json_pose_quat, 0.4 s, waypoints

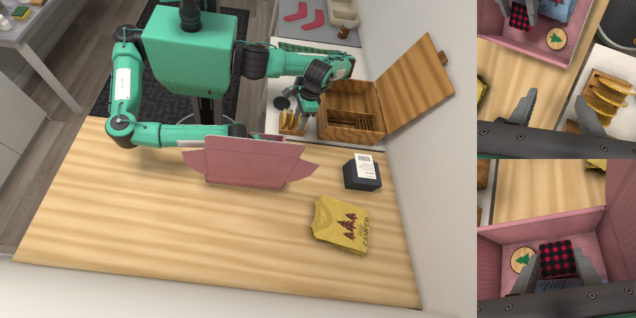R 413 360 87, -3 64 -76, 100 5 0, 49. L 278 455 195, 17 0 -99, -97 -17 -17, 56. Base. Camera 839 234 888, -46 1 -89, -12 99 7
{"right": {"position": [0.413, 0.360, 0.087], "rotation": [0.249, -0.648, -0.680, -0.236], "gripper": 0.049}, "left": {"position": [0.278, 0.455, 0.195], "rotation": [0.055, -0.763, 0.641, -0.064], "gripper": 0.056}, "base": [0.000, 0.000, 0.000]}

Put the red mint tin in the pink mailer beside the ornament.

{"right": {"position": [0.414, 0.373, 0.074], "rotation": [0.249, -0.649, -0.679, -0.237], "gripper": 0.045}, "left": {"position": [0.278, 0.454, 0.195]}}
